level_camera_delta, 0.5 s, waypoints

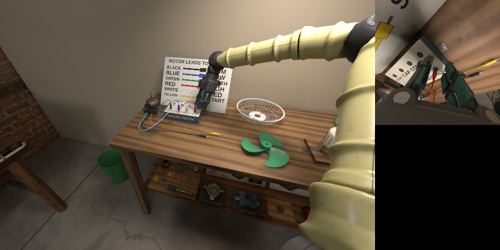R 72 416 729, -30 95 -9, 32 1 -95, 30. Head -21 37. Camera 509, 0 61 80, 100 0 0

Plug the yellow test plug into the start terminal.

R529449479501510464501 E501500
